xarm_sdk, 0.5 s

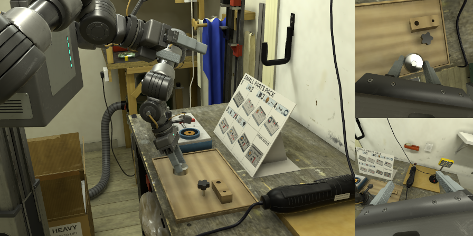R 514 -238 534, 82 37 -43, 53 -78 34, 110. L 469 20 105, 38 -10 -92, -12 -99 6, 51. Camera 549 -1079 722, -7 92 -38, 100 6 -4
right.set_servo_cartesian([514.3, -238.4, 534.0, 141.3, -56.8, 68.2])
right.set_gripper_position(850)
left.set_servo_cartesian([468.8, 20.4, 105.3, 176.4, -22.7, -5.4])
left.set_gripper_position(391)

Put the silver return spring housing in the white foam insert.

right.set_servo_cartesian([514.7, -237.4, 534.0, 141.3, -56.8, 68.1])
left.set_servo_cartesian([466.3, 146.6, 107.7, 171.9, -20.7, 8.0])
left.set_gripper_position(314)
